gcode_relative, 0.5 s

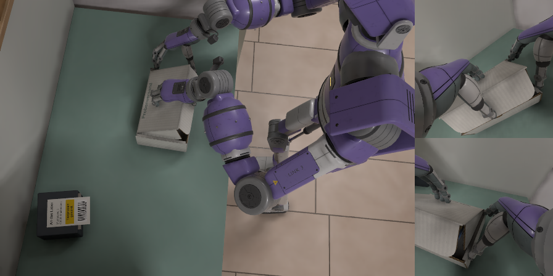R 465 -103 82, 4 45 -89, 100 -5 2, 96, tips 19 -13 123, 20 102 125, 4 106 125, -13 107 122. L 450 19 120, 1 -7 -100, -100 9 -2, 88, tips 14 7 124, 21 -96 126, 4 -97 125, -12 -97 122. Base. Camera 383 585 1354, -3 -35 -94, -100 -8 6

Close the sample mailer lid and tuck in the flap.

T1 G91 G1 X-0.5 Y-0.4 Z-1.5 A0.0 B-1.0 C-0.2 S85.0
T1 M100 (thumb) -2.3 0.7 0.2
T1 M100 (index) 1.0 0.3 0.2
T2 G91 G1 X6.6 Y5.7 Z-15.4 A-0.3 B-1.8 C-2.1 S68.1
T2 M100 (thumb) -0.7 -2.7 0.0
T2 M100 (index) 0.0 3.9 0.0
T2 M100 (middle) 0.0 2.9 -0.1
T2 M100 (ring) -0.1 4.8 0.0
